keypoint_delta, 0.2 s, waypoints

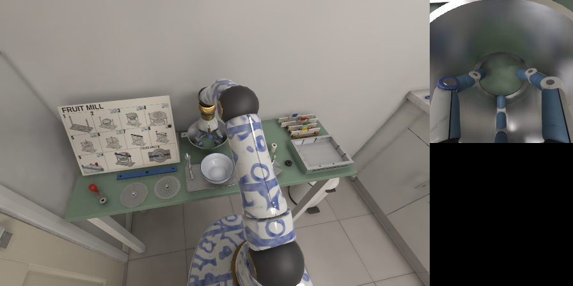R -31 703 614, -1 100 -1, -92 0 39, 61, tips 0 -39 147, 33 19 147, -33 19 147. Base. Head -11 50. Camera 1548, 0 77 64, 100 0 0

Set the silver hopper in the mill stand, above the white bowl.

R500509500527501489473500512t500484500i515508500m485509500 B500500500
